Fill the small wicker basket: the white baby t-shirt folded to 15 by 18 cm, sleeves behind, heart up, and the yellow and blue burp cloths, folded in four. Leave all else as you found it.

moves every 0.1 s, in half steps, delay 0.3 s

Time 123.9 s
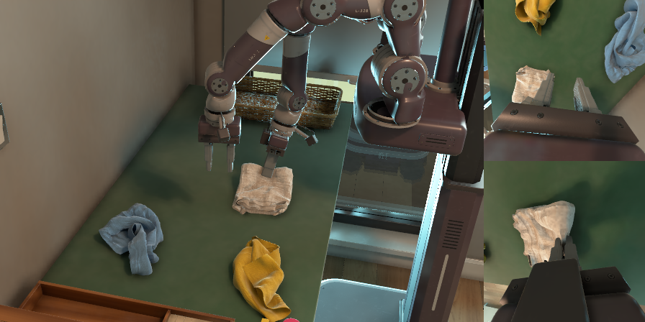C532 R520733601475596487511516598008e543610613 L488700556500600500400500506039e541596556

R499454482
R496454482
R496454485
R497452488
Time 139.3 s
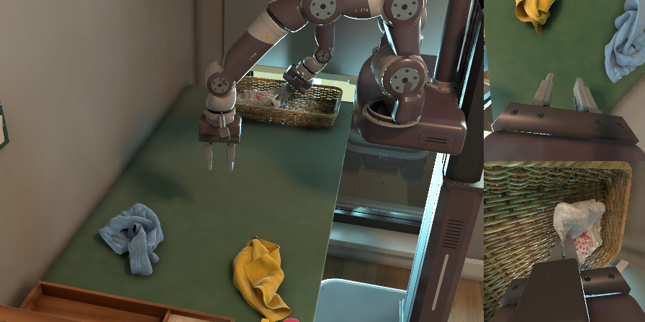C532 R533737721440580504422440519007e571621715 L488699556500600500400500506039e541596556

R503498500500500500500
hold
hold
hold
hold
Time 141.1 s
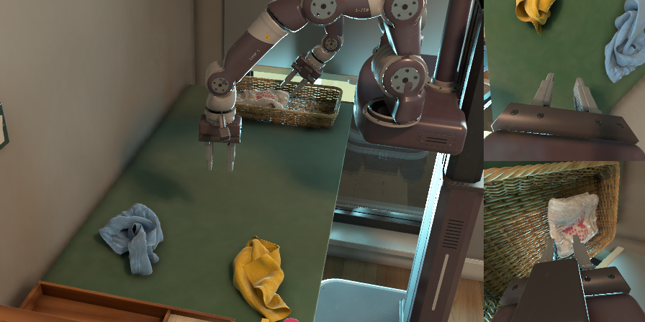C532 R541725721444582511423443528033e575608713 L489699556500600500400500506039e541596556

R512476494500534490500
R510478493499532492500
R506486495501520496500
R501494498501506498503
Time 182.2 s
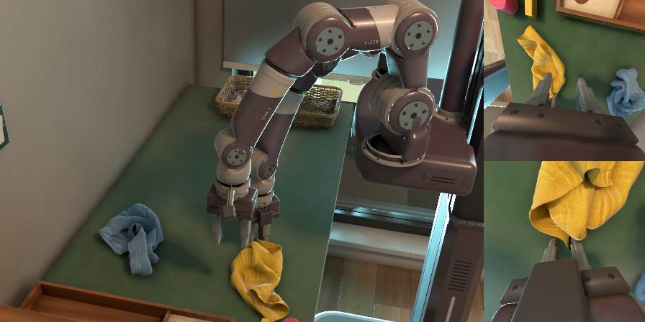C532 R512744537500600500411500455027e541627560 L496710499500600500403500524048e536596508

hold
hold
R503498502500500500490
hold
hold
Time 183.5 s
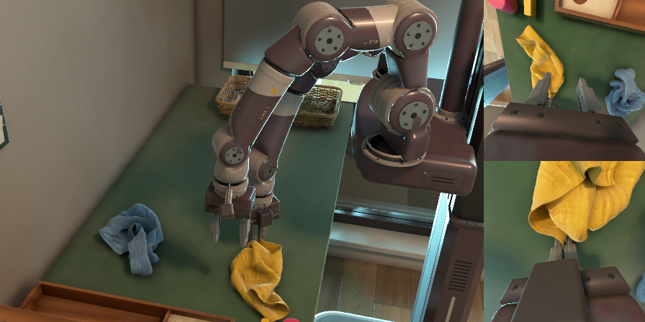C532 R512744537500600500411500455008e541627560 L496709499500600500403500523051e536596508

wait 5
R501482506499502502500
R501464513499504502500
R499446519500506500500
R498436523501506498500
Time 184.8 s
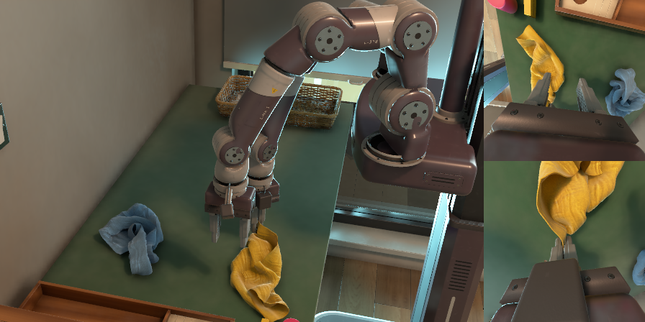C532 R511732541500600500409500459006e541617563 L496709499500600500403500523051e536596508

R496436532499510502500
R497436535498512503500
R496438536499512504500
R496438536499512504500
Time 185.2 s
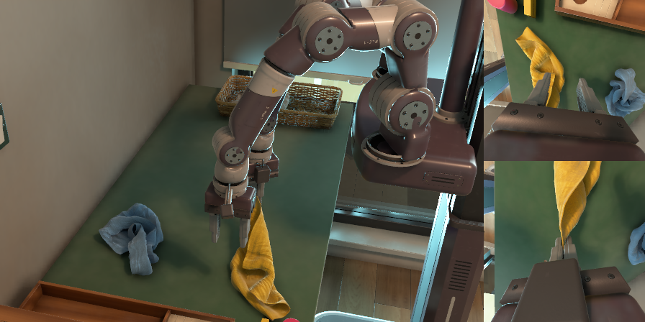C532 R510718547498600499406498465006e543604568 L495709499500600500403500523051e536596508

R496438539498512503500
R496440539498510503500
R496440539498510503500
R496438539499512504500
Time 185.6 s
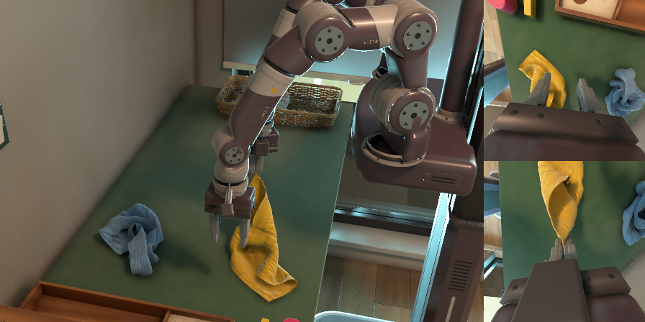C532 R509705554495600497404495474006e546592576 L496709499500600500403500523051e536596508

R496438539498512506500
R496440539498512506500
R496440539498512506500
R495438538498512506500
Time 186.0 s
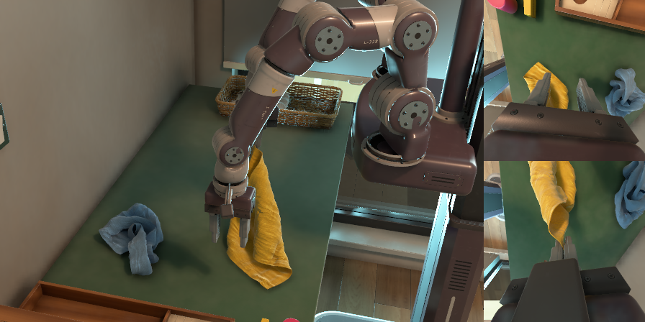C532 R508692562492600496402491482006e551581583 L495709499500600500403500523051e536596508

R496438536497512508500
R495438538497512508500
R496438539497512508500
R496438539497512508500
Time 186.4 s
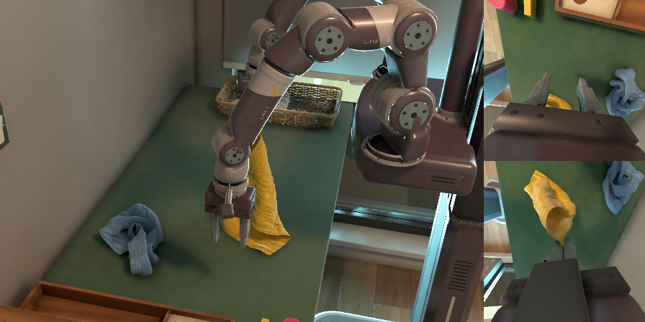C532 R506679570486599495401486491006e558573591 L496709499500600500403500523051e536596508

R497440538497512508500
R496442536499512509500
R498450530499510509500
R499464522499506504500
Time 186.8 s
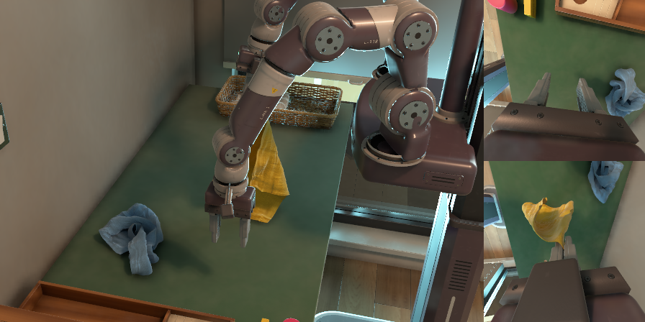C532 R505666578480598493402480500006e566566598 L496709499500600500403500523051e536596508

R501482513499504502500
hold
R502498501
hold
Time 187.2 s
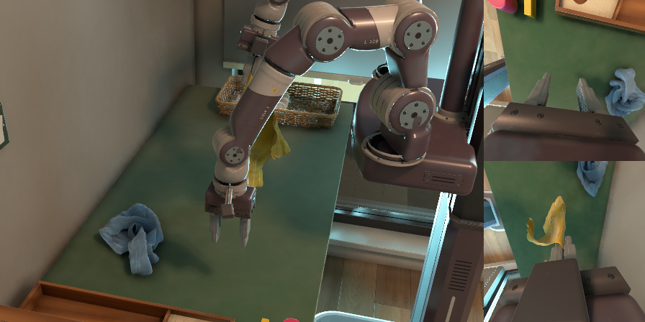C532 R504657584475597493403476506006e573561602 L496709499500600500403500523051e536596508

hold
hold
R503498500
R503498500
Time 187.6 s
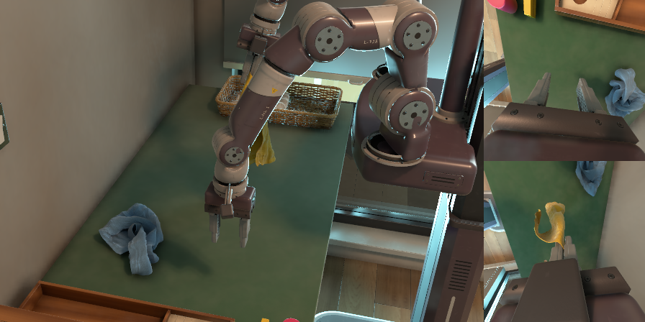C532 R504657584475597493403475507006e574561602 L495709499500600500403500523051e536596508

hold
hold
hold
hold
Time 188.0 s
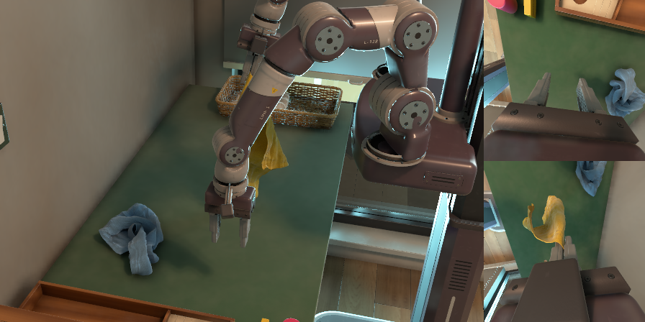C532 R504657584475597493403475507006e574561602 L495709499500600500403500523051e536596508

hold
hold
hold
hold
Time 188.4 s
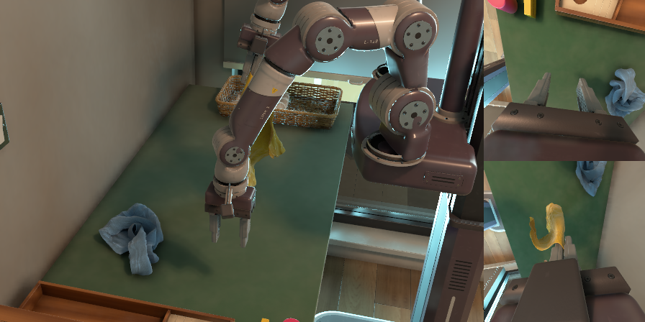C532 R504657584475597493403475507006e574561602 L496709499500600500403500523051e536596508

hold
hold
hold
hold
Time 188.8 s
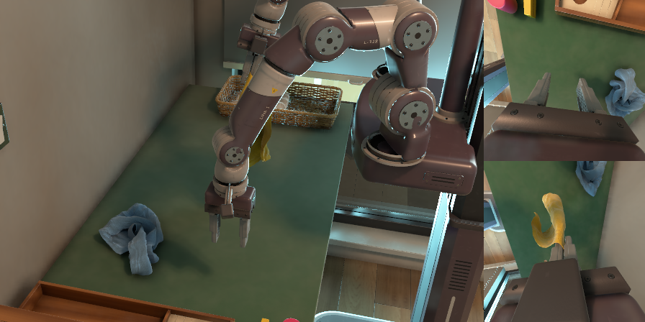C532 R504657584475597493403475507006e574561602 L495709499500600500403500523051e536596508

hold
hold
hold
hold
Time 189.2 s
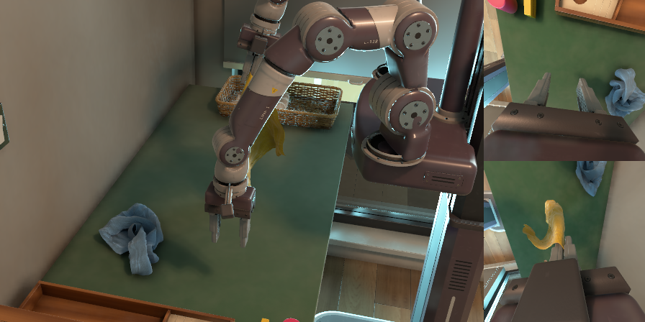C532 R504657584475597493403475507006e574561602 L495709499500600500403500523051e536596508

hold
hold
hold
hold
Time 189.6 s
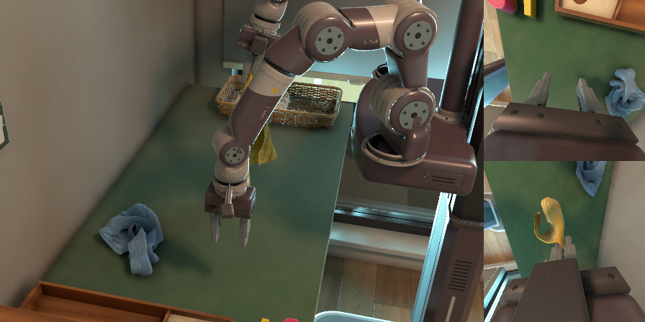C532 R504657584475597493403475507006e574561602 L496709499500600500403500523051e536596508

hold
hold
hold
hold
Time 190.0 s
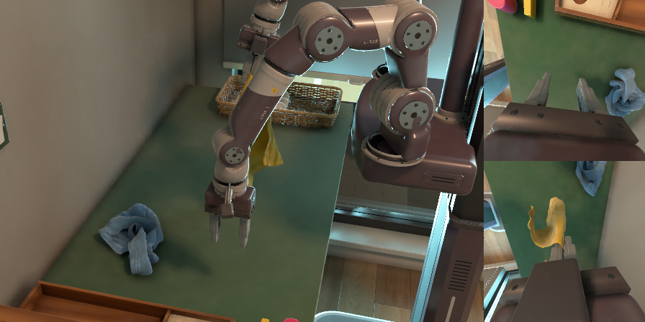C532 R504657584475597493403475507006e574561602 L495709499500600500403500523051e536596508

hold
hold
hold
hold
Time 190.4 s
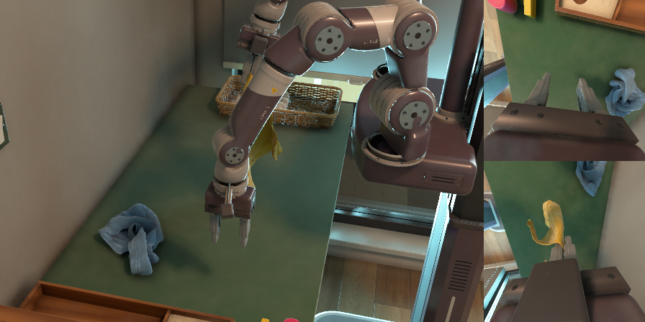C532 R504657584475597493403475507006e574561602 L495709499500600500403500523051e536596508

hold
hold
hold
hold
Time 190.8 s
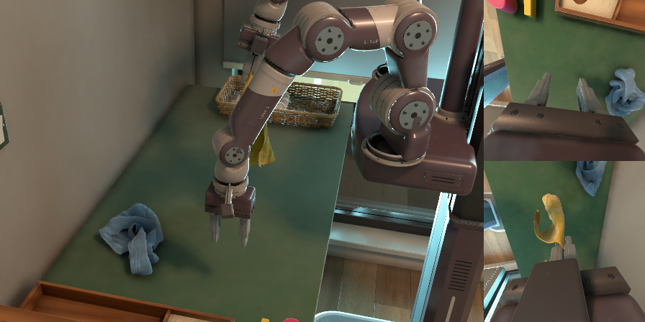C532 R504657584475597493403475507006e574561602 L496709499500600500403500523051e536596508

hold
hold
hold
hold
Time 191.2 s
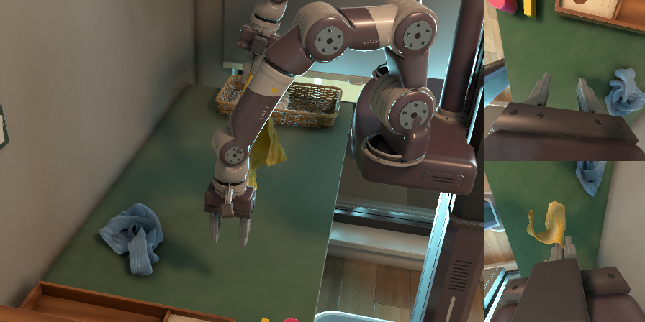C532 R504657584475597493403475507006e574561602 L495709499500600500403500523051e536596508

hold
hold
hold
hold
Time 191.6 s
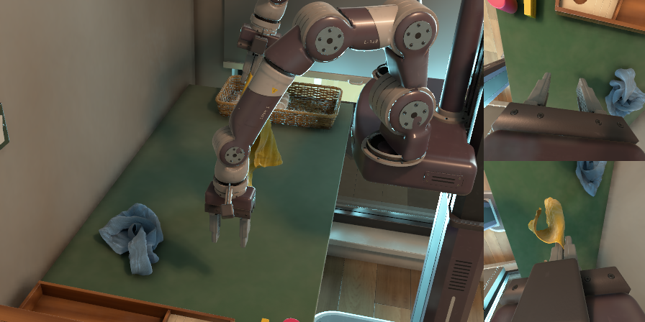C532 R504657584475597493403475507006e574561602 L496709499500600500403500523051e536596508

hold
hold
hold
hold
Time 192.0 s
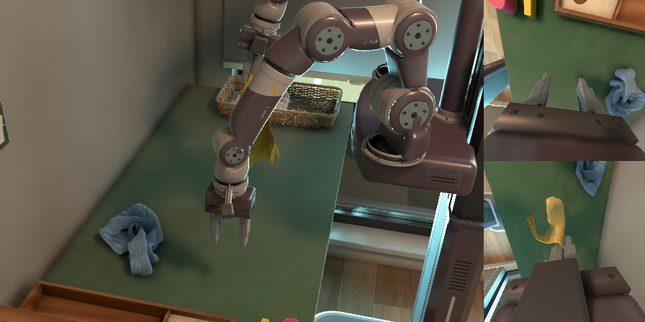C532 R504657584475597493403475507006e574561602 L496709499500600500403500523051e536596508

hold
hold
hold
hold
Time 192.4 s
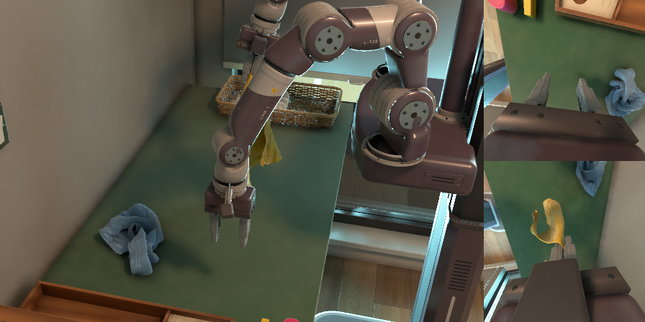C532 R504657584475597493403475507006e574561602 L495709499500600500403500523051e536596508

hold
hold
hold
hold
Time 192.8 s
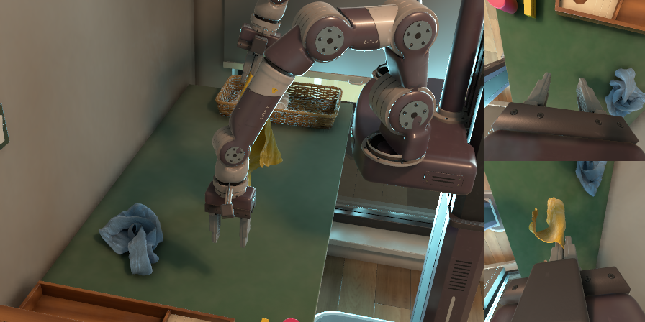C532 R504657584475597493403475507006e574561602 L496709499500600500403500523051e536596508

hold
hold
hold
hold
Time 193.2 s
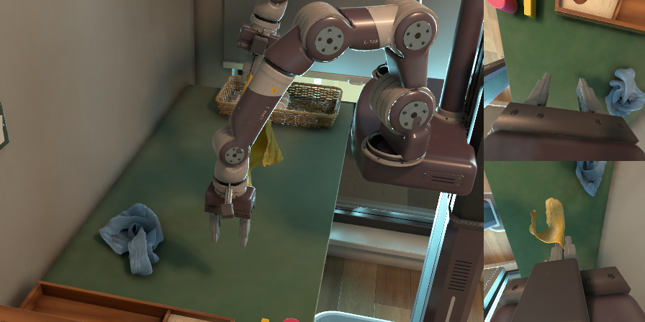C532 R504657584475597493403475507006e574561602 L496709499500600500403500523051e536596508

hold
hold
hold
hold
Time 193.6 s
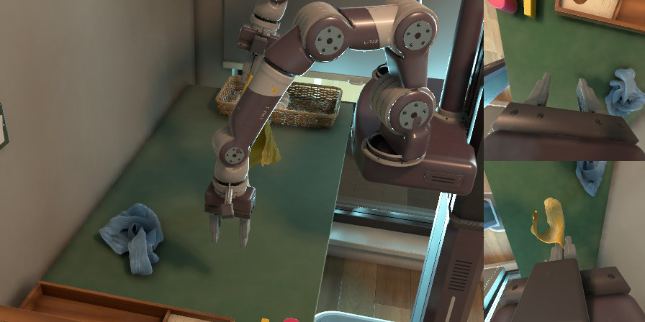C532 R504657584475597493403475507006e574561602 L495709499500600500403500523051e536596508

hold
hold
hold
hold
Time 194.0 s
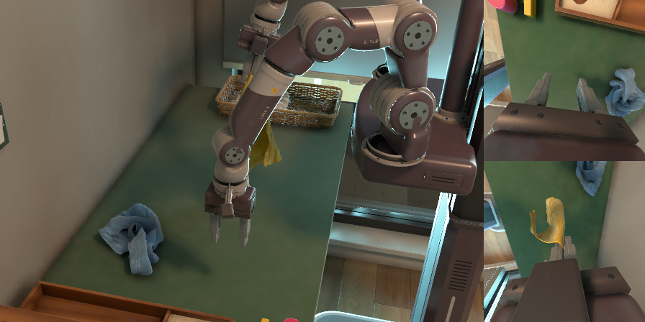C532 R504657584475597493403475507006e574561602 L496709499500600500403500523051e536596508

hold
hold
hold
hold
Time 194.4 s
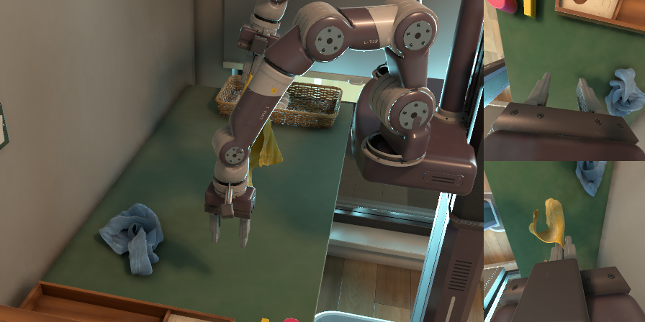C532 R504657584475597493403475507006e574561602 L495709499500600500403500523051e536596508

hold
hold
hold
hold
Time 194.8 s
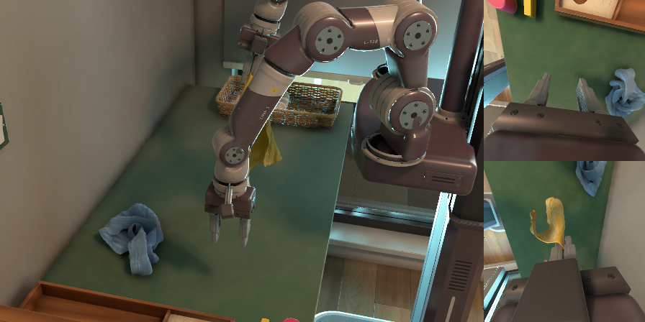C532 R504657584475597493403475507006e574561602 L495709499500600500403500523051e536596508

hold
hold
hold
hold
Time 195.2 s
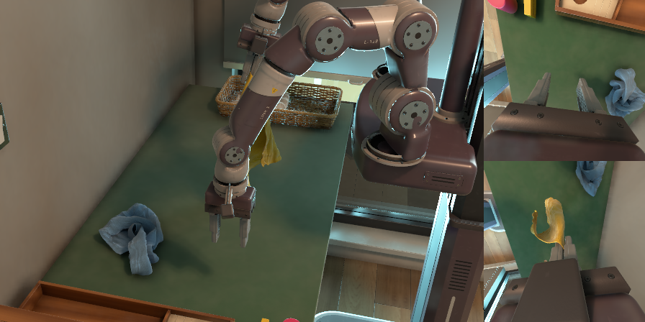C532 R504657584475597493403475507006e574561602 L496709499500600500403500523051e536596508

hold
hold
hold
hold
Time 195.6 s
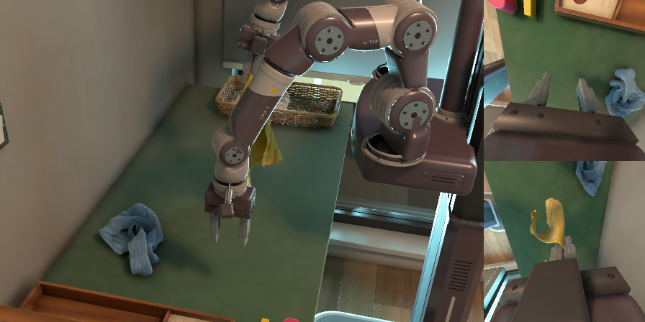C532 R504657584475597493403475507006e574561602 L495709499500600500403500523051e536596508

hold
hold
hold
hold
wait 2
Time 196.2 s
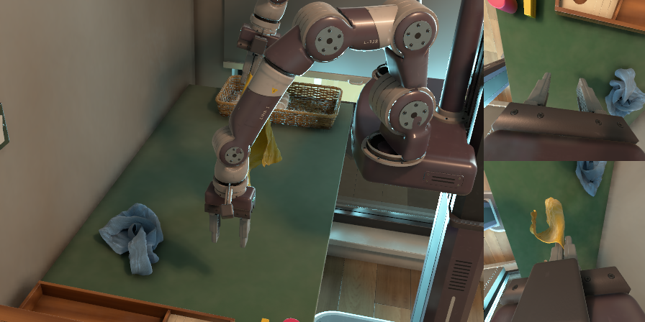C532 R504657584475597493403475507006e574561602 L495709499500600500403500523051e536596508

hold
hold
hold
hold
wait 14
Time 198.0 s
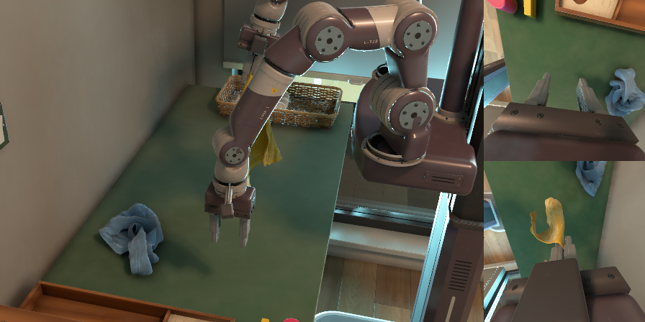C532 R504657584475597493403475507006e574561602 L496709499500600500403500523051e536596508

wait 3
Re499500502 Le484488495
Re502500501 Le469478492
Re500502500 Le464478491
Re500504500 Le466480493
Re500504500 Le469482492
Re502504501 Le470484493
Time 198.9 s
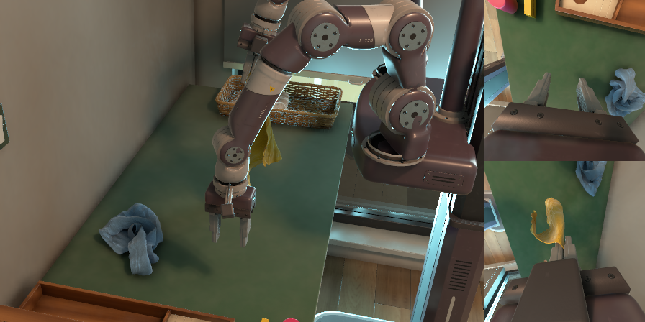C532 R504657584475597493403475507006e574561602 L496709499500600500403500523051e533594507

Re502504501 Le472486494
Re502504501 Le475488494
Re500504500 Le476490495
Re500504500 Le479492495
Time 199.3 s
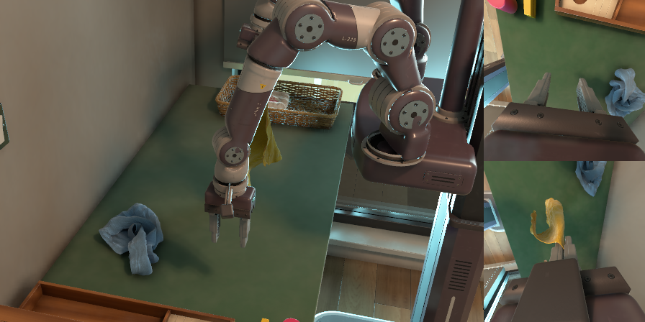C532 R504657584475597493403475507006e574562603 L495710499500600500403500523051e526590506

L502498501
hold
hold
hold
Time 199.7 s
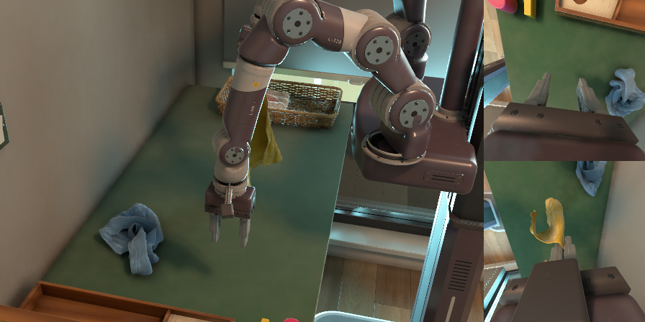C532 R504657584475597493403475507006e575563603 L496710499500600500403500523051e521587505

R497498515500502500500 L498498516500496503500
R490500527502504501500 L492498531501490506500
R483502540502506501500 L488496548499486509500
R480502547503506500500 L488496558499484512500
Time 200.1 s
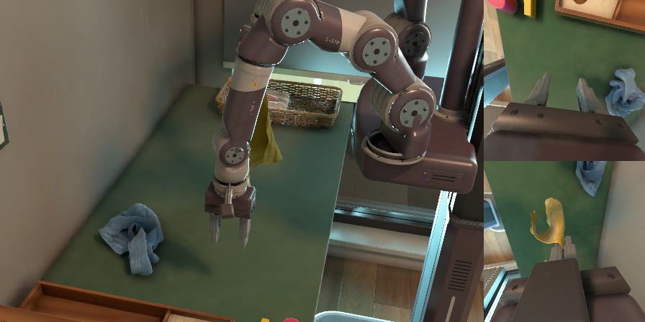C532 R504657584475597493403475507006e575563603 L495710500500600500403500523051e520587505

R481502550503506500500 L490498562501484513500
R480502547502508501500 L491498560503484512500
R484502543502506501500 L493498557503484512500
R485502538503506502500 L496498554506484512500
